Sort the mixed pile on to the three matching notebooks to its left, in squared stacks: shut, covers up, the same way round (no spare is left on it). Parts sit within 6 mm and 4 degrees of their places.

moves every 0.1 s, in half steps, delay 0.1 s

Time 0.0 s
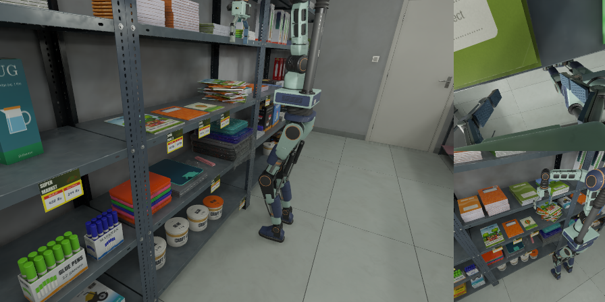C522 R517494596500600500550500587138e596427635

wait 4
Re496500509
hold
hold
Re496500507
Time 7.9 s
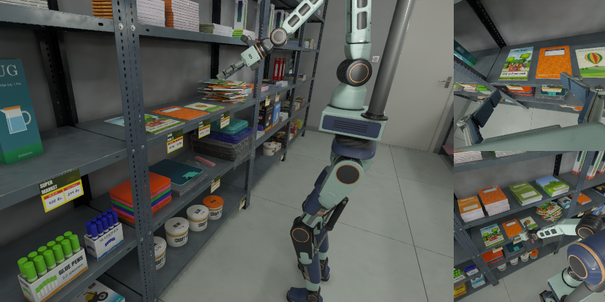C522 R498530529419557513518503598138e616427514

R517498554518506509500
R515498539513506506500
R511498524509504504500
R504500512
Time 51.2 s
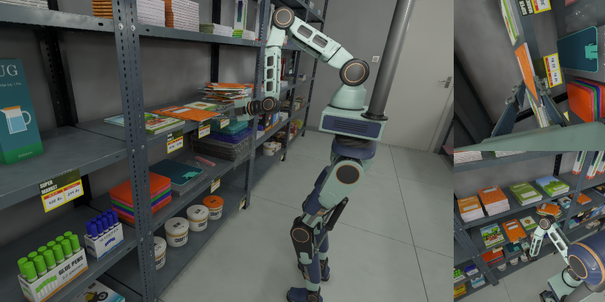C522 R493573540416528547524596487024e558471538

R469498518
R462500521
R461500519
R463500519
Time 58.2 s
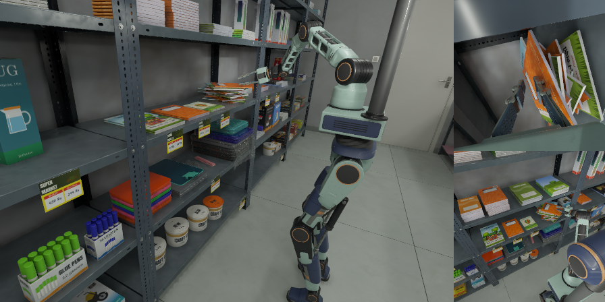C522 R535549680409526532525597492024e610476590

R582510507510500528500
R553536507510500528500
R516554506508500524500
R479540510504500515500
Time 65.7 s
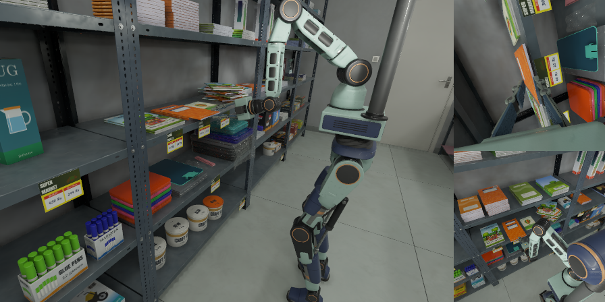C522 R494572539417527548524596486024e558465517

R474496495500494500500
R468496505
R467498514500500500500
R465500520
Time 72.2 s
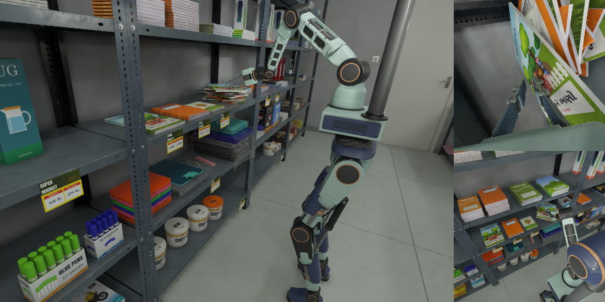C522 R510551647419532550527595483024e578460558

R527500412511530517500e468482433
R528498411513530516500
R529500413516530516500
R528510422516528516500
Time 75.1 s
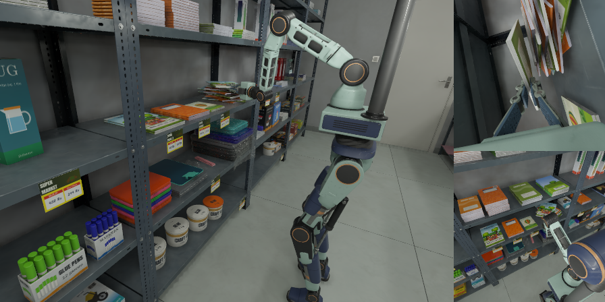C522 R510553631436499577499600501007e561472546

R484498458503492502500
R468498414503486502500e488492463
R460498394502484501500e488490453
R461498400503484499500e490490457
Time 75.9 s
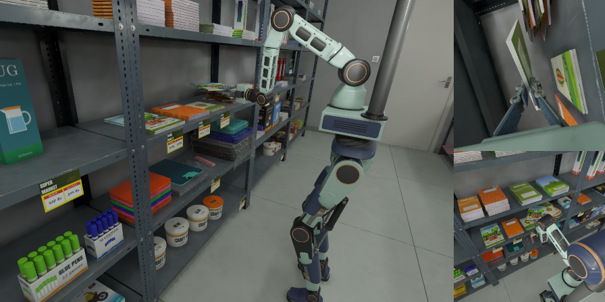C522 R496553594422499562499600501007e558468530

R463500401503482502500e489500462
R461502400503482502500e489502462
R463508401502484501500e489506462
R463512403502484501500e488512461
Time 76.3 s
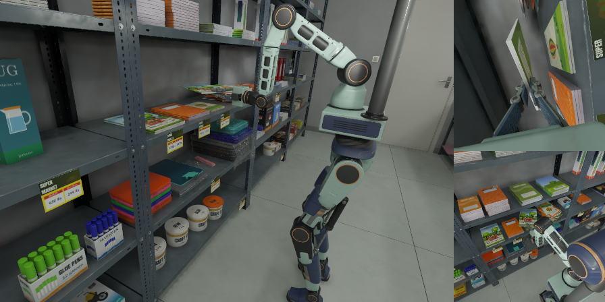C522 R488554572414499552499600501007e557468522

R463516403503482502500e486514464
R465518405503482502500e484520466
R465520402502484501500e487520462
R463518401502484501500e488520461
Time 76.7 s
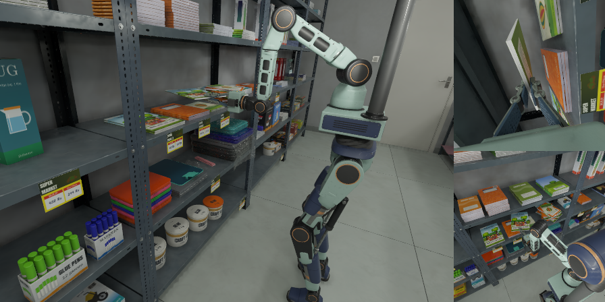C522 R479559548408499539499600501007e554472514

R465518402501482503500e488520463
R465518402501482503500e488524463
R465520402502484501500e490524464
R463518403503484502500e491522463
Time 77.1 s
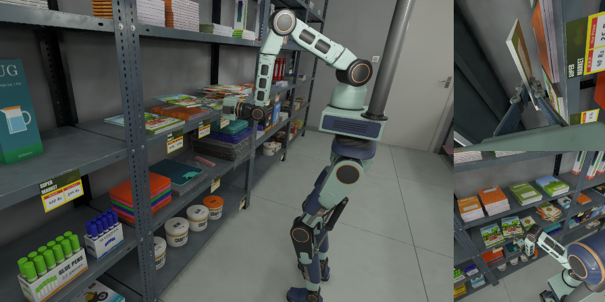C522 R471563526404498527499600501007e552476506

R466518403502484501500e493524464
R466518403502484501500e494524465
R465518402502482501500e494526465
R465518405502482501500e493528467
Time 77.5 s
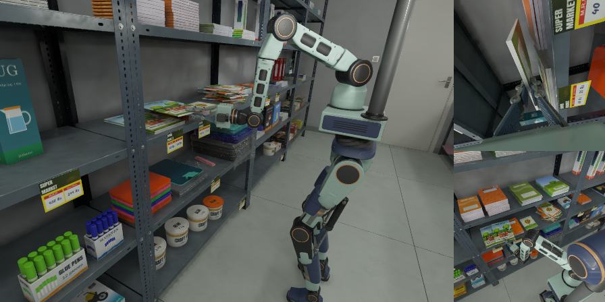C522 R464567507401499516499600501007e550481498

R468522411502484501500e493532467
R471526418501486503500
R484536448
R495538482499498502517
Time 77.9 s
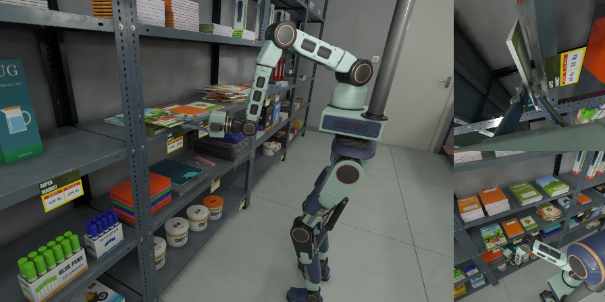C522 R458574491400498508499600500007e549489492

R500524500
hold
hold
R506502499
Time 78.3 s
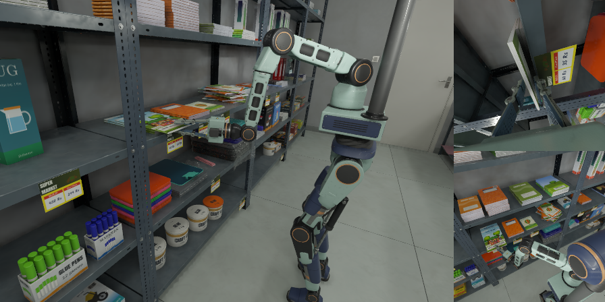C522 R458577491400498507498600500024e548492492

R526502498501500498500
R548500496
R561500495499500497500
R555500496499502497500
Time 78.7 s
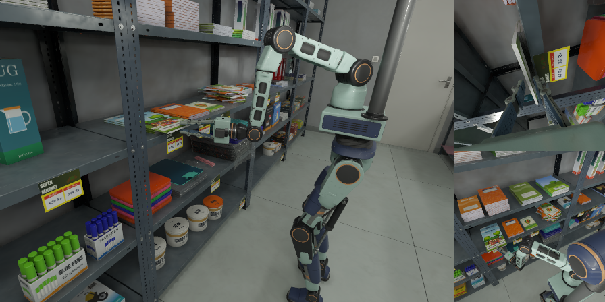C522 R469577490400500507500600500024e549490491

R531494497498512492500
R504490493498522484500
R493486493498526482500
R492486494495526482500
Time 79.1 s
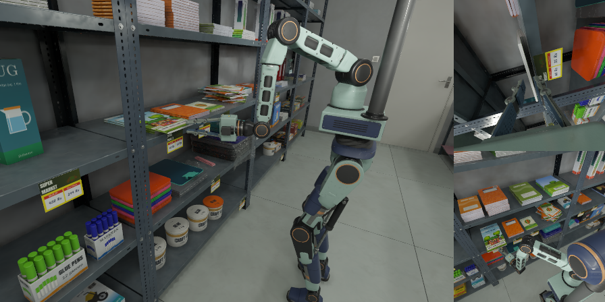C522 R470575489403509520509600499024e552482490

R490486493495528482500
R491486492495528482500
R493486493492526483500
R493488496491524484500
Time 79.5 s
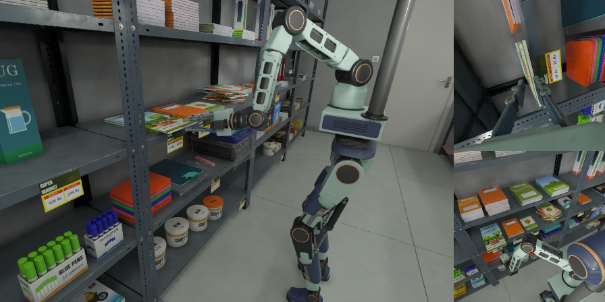C522 R468572488411522540521597491024e555476488

R495492497495516489500
hold
hold
hold
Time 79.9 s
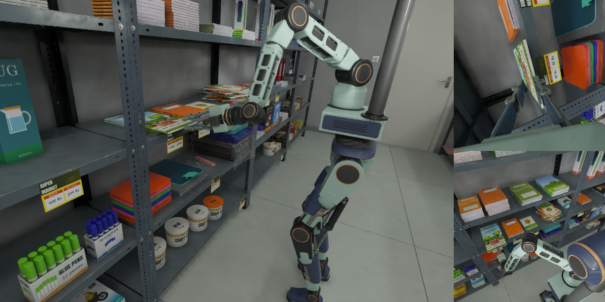C522 R468571487415528545524596487024e556475488

hold
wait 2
R499502502
hold
hold
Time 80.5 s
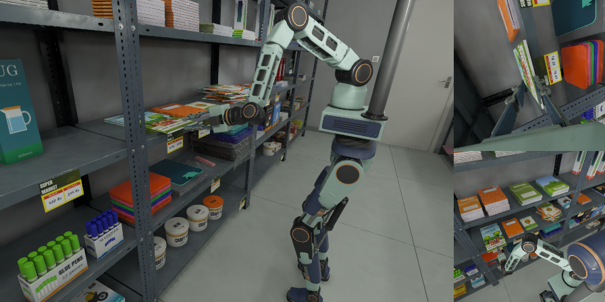C522 R468571488415527545524596487024e556475488

hold
R502498501
R499496504
R485496512
R469498518
R463500519
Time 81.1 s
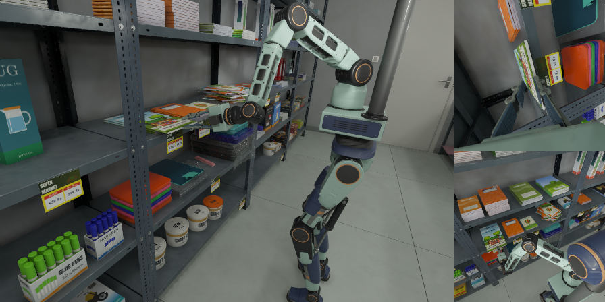C522 R466571490415527545524596487024e555475490

R463500519
R463500519
R463500519
R463500519
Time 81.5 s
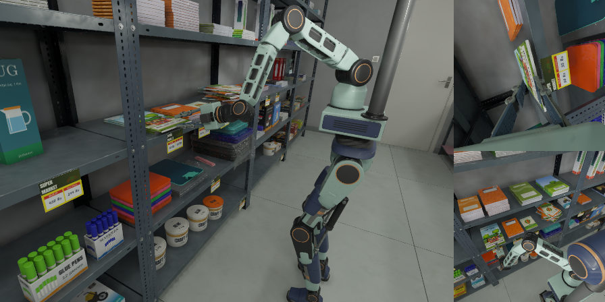C522 R456571494415528546524596487024e553477492

R465500520
R477500513
R493500503
hold
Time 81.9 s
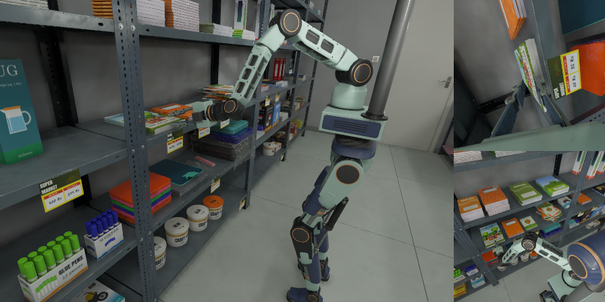C522 R451571497415528546524596487024e552479494

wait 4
R501500498
hold
hold
hold
R532486509501500503500
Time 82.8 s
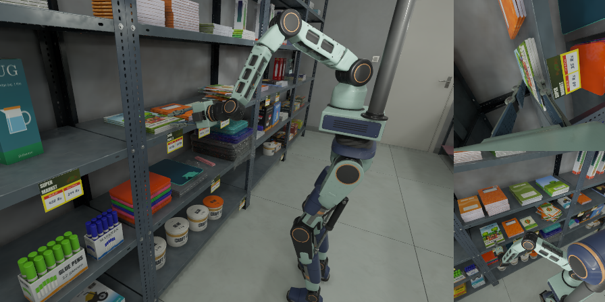C522 R452571496415528545524596487024e552479494

R561474524503500507476
R564476552504502508500e517464507
R552486580506504509500
R547490596507504512500
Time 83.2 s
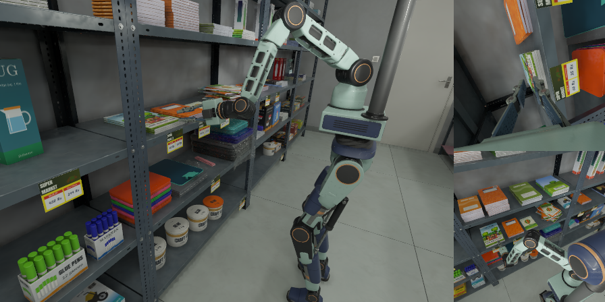C522 R463566504414523546520597489009e556471496

R545490598506504513500
R546490593507504512500
R547490596507504512500
R546488593507504512500
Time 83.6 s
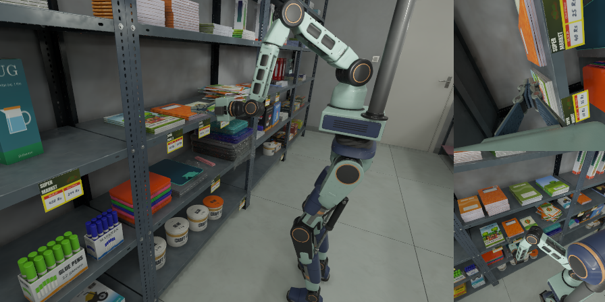C522 R473564525413512548511599494000e555470504

R546488593508506510500
R546488593508506510500
R546488593506504509500
R548488594504504508500e497504537
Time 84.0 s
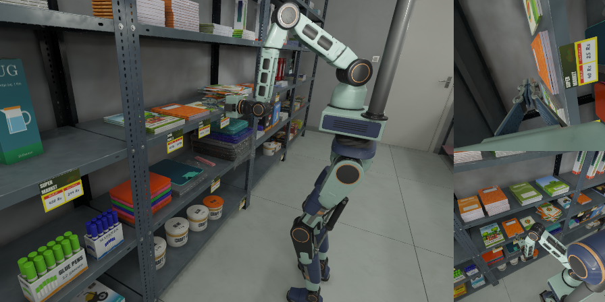C522 R484561546414503551503600498000e554471512

R547486592503504507500e500504536
R547484592504504505500
R546482593504504505500
R546482593
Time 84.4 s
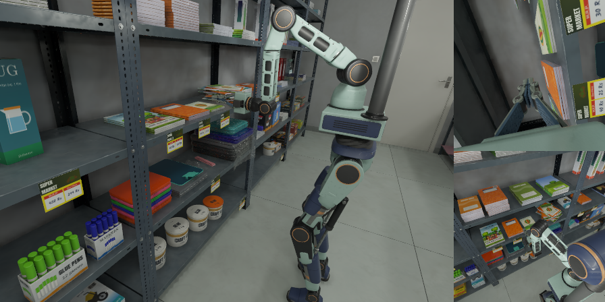C522 R496557569415498553498600501000e555471522

R545482590502502501500
R545480590500504500500e516490544
R545478590e518488541
R547478592498504499500e522484543
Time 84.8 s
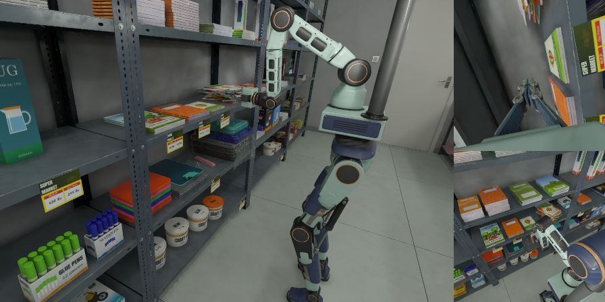C522 R504553586416497554498600501000e558468532

R548478594499504497500e526482544
R547476592498502496500e530478542
R547474592496502495500e534474539
R547474592497504493500e536474536
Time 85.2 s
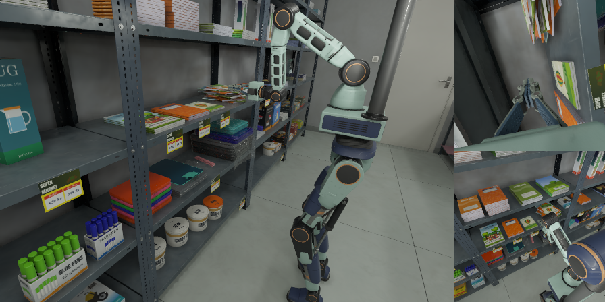C522 R515548607417500556500600500000e565464542

R547474589497504493500e535476533
R545474590494504494500e537478532
R545474590494504494500e535480531
R547474589496502492500e533484529
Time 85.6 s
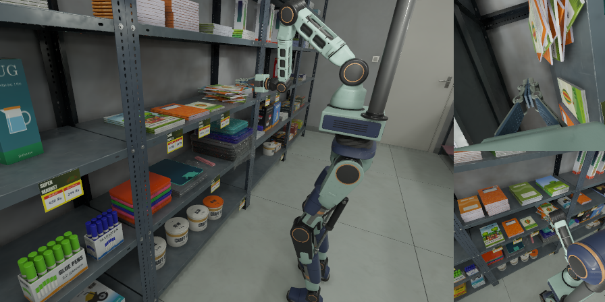C522 R525543627418506558505600496000e573459549

R548472590496502492500e533486529
R548474590496504492500e532490528
R544476585496504495500e529494529
R528484552498502496500
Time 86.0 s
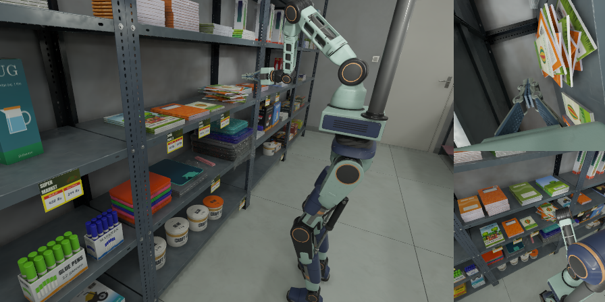C522 R535537647420512559510599493000e580457556

R509494516
R498498499500502500500
hold
R494504506
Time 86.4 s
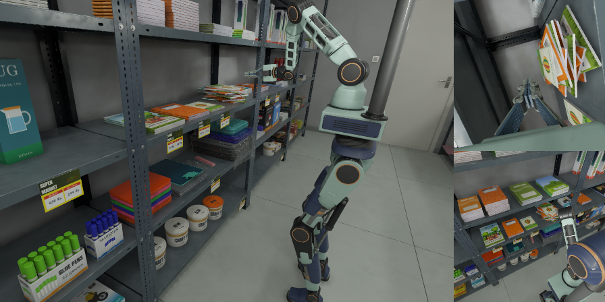C522 R537536651420514559511599492000e580457556

R465516527497496493500
R432530551492492487500e480530516
R418536561488492485500e478538519
R416536562489492483500e479544524
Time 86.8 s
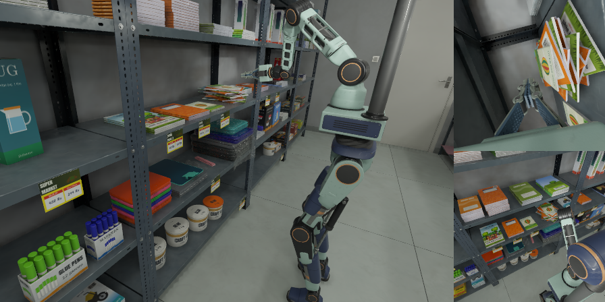C522 R527540659419521555517598488000e577463560

R420536559489494483500e481550528
R420536559489494483500e485556533
R421536560491492484500e488566540
R425536558493494486500e491572542
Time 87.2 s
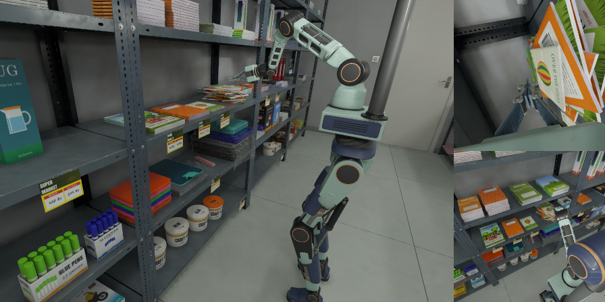C522 R509548672419535547530594482000e574476568

R446544541495496489500e492566533
R473546518
R506530492
R527512470500502500500
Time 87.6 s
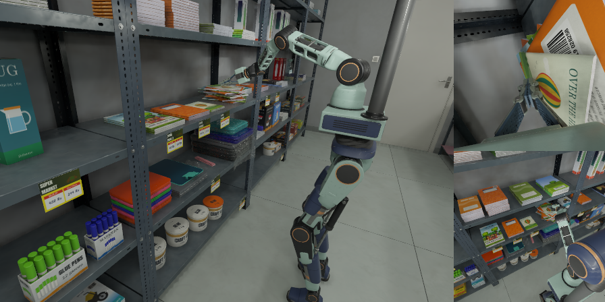C522 R499557679420541543537591480000e573485573

R538512461
R537512462
R537512462
R538512461498498496500e501474481
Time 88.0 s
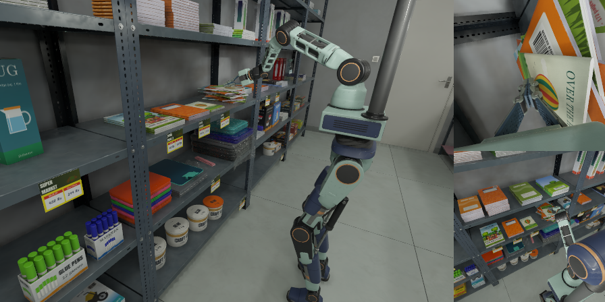C522 R507557671420540545536591481000e573477568

R540512462e501476481
R540512462e503476485
R538514461e504476486
R537514462e506478487
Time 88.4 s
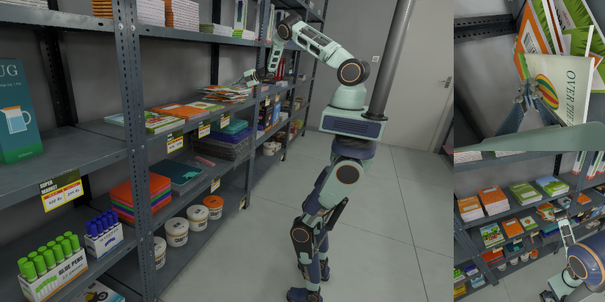C522 R515556664420541544536591481000e574471564

R523512477e504488493
R511512491e501496498
Re499502502
hold
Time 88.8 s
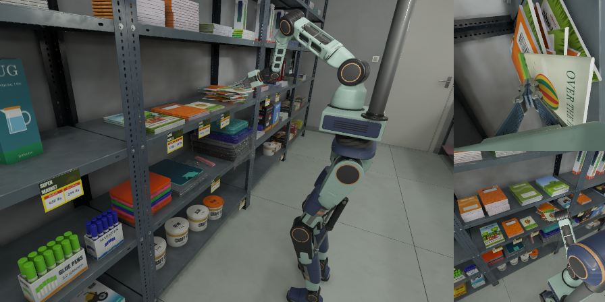C522 R519556660420541544536591481000e574469563

R502510497
R501498498
R503484495498502499524
R503482481501514503500
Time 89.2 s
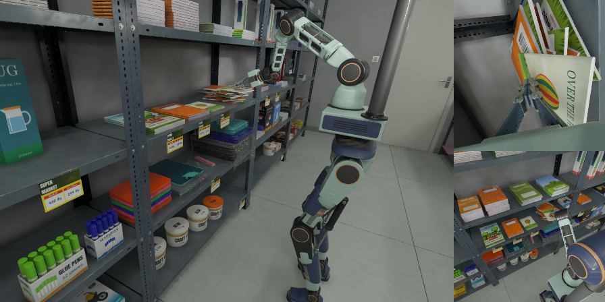C522 R519555660421542544536591480000e575467562

R503488463503528507500
R502498453504536508500e467478430
R506502456506536506500e460488423
R507504457506536506500
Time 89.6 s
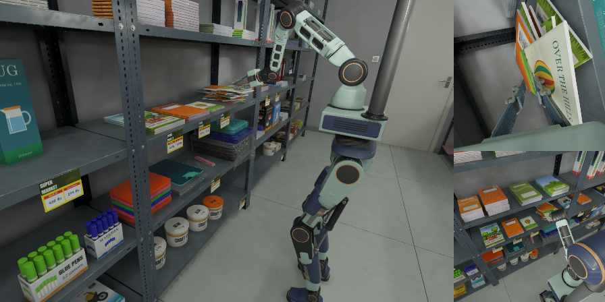C522 R520553651431535563526594476024e569462548

R506502456507538507500
R506502456508538506500
R506502456508536506500
R507502457508536506500
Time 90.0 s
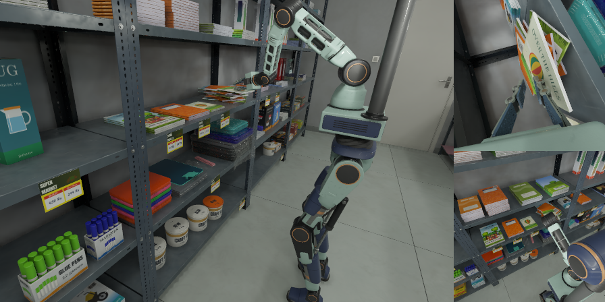C522 R522552641453527584513596477024e561464530

R508502460509538504500e457542395
R507500457509538504500e459552389
R506498456511536502500e467558391
R504500457511536502500e474562401
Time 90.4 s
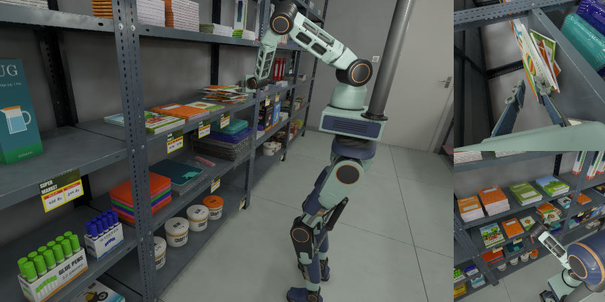C522 R524552633474520594506598481024e553473508

R503500456511536502500e482560416
R503502456513536502500e487548448
R503512459516536501500e486544478
R505540474519526501500e476570496
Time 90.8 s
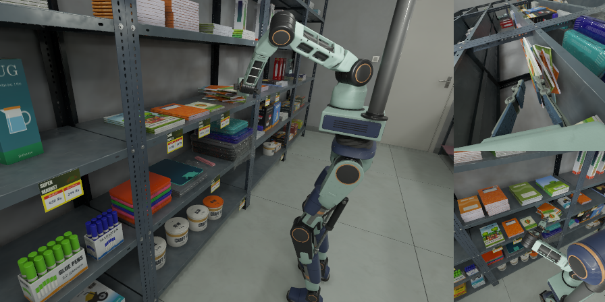C522 R525552623499511599500599489024e550484496

R504558493523516498500e469598506
R506542521e476578518
R504516541
R504500551500500500500
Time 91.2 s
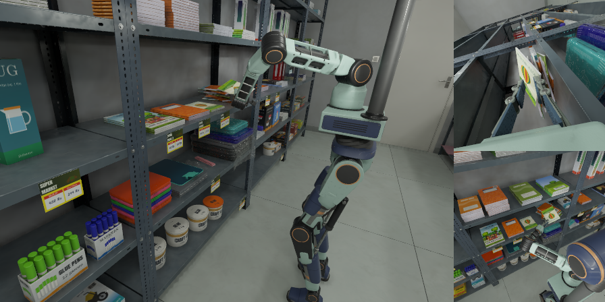C522 R525561626507500600500600500024e545498499

R503500550
R501500532
hold
hold
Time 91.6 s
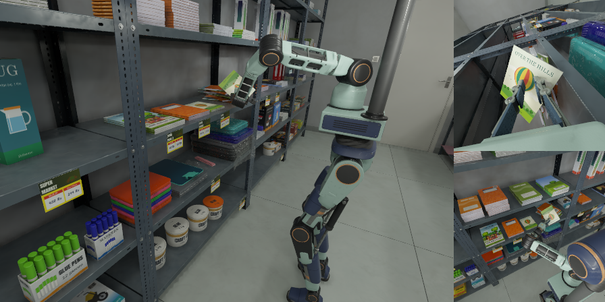C522 R526561633507500600500600500024e544500504

R500500500500500500476
hold
hold
hold
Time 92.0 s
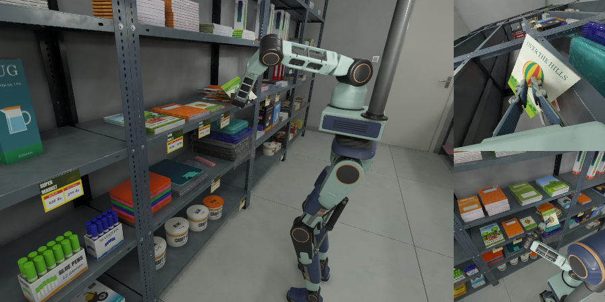C522 R526561633507500600500600500000e544500504

hold
hold
R498494499
R500476500503500499500
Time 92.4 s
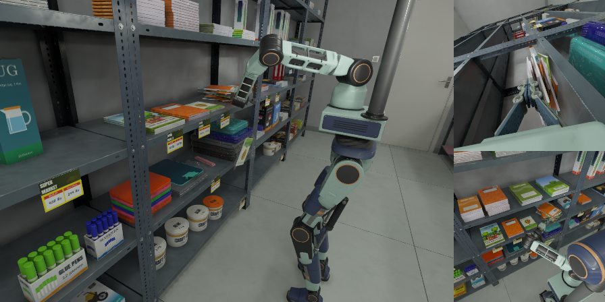C522 R526560633507500600500600500000e544500504

R500462500504500501500
R500472500
hold
hold
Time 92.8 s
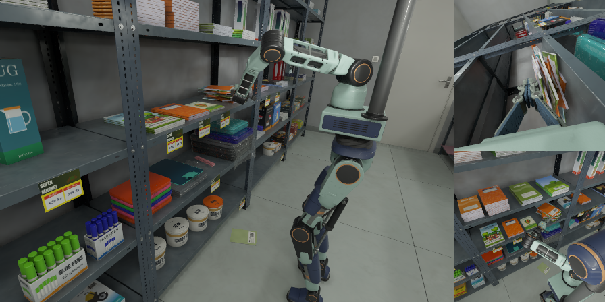C522 R526555633507498600500600502000e545496503

R500500500
R499494497500500500524
R498472484497498501500
R498448470496498499500
R499436461496500499500
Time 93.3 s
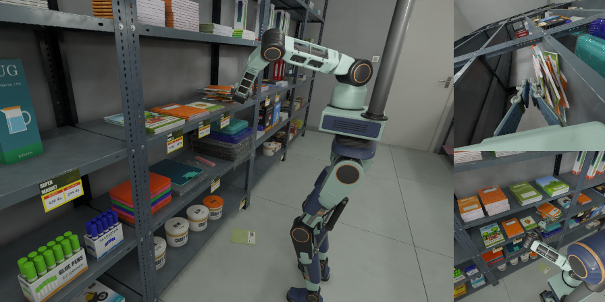C522 R526551631506500600500600500017e547490500

R497436462494502501500e530432469
R496436463494500501500
R497440464494500501500
R499464480
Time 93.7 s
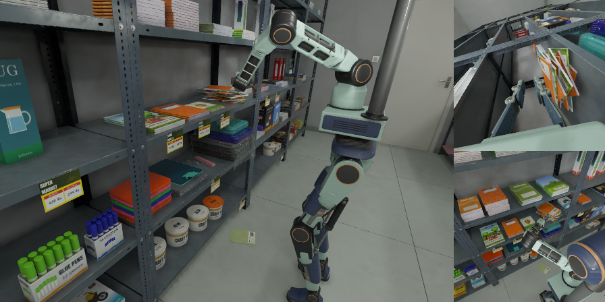C522 R525537622506504600500600496024e555474494

R501490496
hold
hold
R506520463488490499540
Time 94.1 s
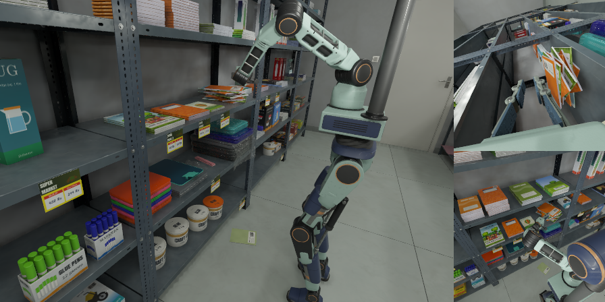C522 R525534621506505600499600495024e555473494

R511544423477478499540
R516550405472474498540
R517550410472476498540
R514554413472476498535
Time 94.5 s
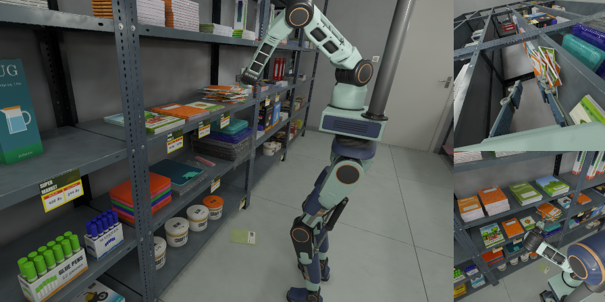C522 R528542605491521597502598479052e566462484

R516556412472476496500
R513558415473476494500
R513564420474476492500
R512570424475476491500
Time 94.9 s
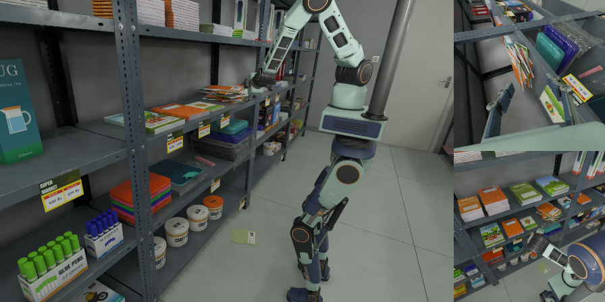C522 R531555586474541587511591461080e575453482

R511576423473474489500
R507580428473474489500
R508586431474476488500e483504529
R505588438477476487500e470516531
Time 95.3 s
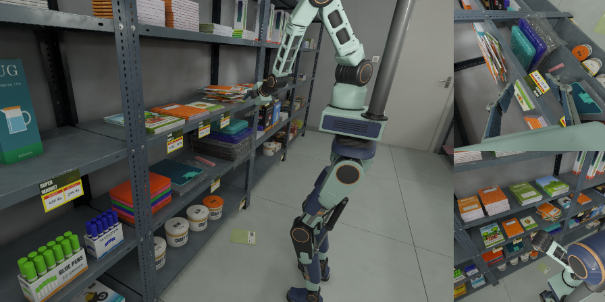C522 R533573570462559572527581448080e574452487

R504592440478476486500
R503594445478476486500
R502596446478476486500
R501594448480476487500
